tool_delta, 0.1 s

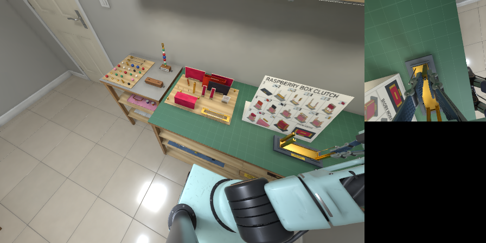R 759 590 176, 1 100 -1, -41 0 -91, 13. Base. Camera 720, 0 85 52, 100 0 0

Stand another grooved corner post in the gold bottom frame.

R500500500500500500510 B500500500
